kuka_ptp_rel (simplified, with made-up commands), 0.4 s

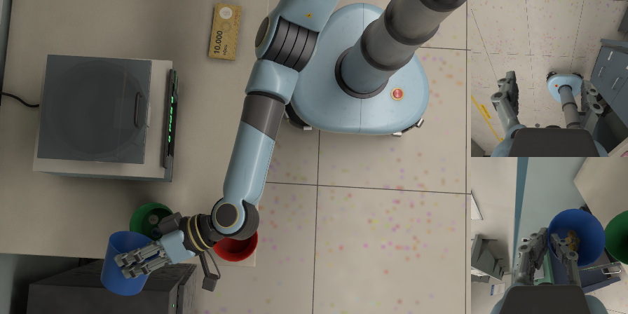R joints 35 21 56 132 56 -35, 634 -629 209, 41 -85 -33, -41 15 -90, 4. L joints 48 0 52 0 -100 0, 615 241 135, 0 0 -100, 0 -100 0, 104. Torso joints 603. Camera 532 -443 1135, -11 0 -99, -6 100 1

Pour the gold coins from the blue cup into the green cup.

R: PTP_REL {A1 -6.94, A2 -1.46, A3 2.10, A4 -16.66, A5 -3.76, A6 23.36}
R: GRIP(0.5)
L: PTP_REL {A1 0.11, A2 0.02, A3 -0.25, A4 0.02, A5 0.12, A6 -0.01}
